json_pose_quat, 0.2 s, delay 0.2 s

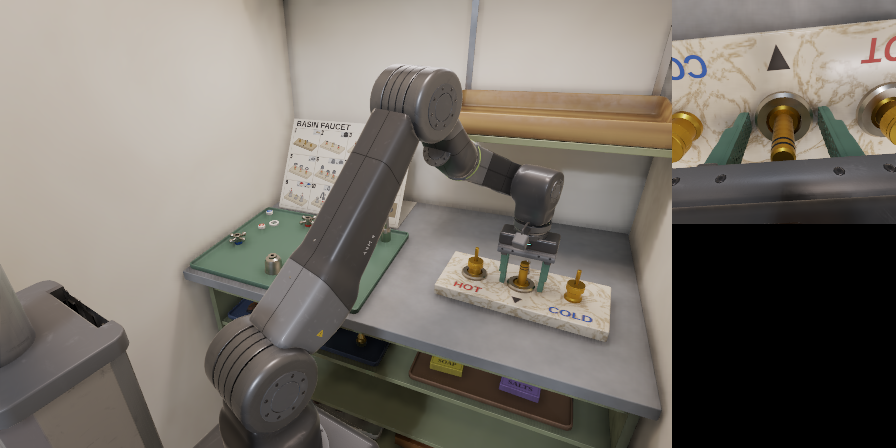R 634 -211 43, 0 0 -100, -8 100 0, 66. Camera -201 -345 609, 70 53 -47, 58 -81 -6
{"arm": {"position": [0.634, -0.211, 0.043], "rotation": [0.000, 0.042, -0.999, 0.001], "gripper": 0.066}}

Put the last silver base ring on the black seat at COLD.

{"arm": {"position": [0.631, -0.205, 0.108]}}
